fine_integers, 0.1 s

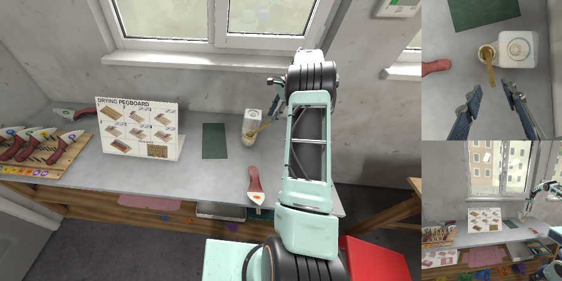R 678 -96 202, -1 14 -99, 99 15 1, 46. Base. Head 6 49. Camera -2 143 762, 66 7 -75, 10 -99 0
67816,-9614,20203,-19772,-22993,-1516,4583,0,0,0,1011,8516

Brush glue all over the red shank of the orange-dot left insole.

67895,-9405,19503,-19640,-23027,-1410,3582,1,5,0,982,8502
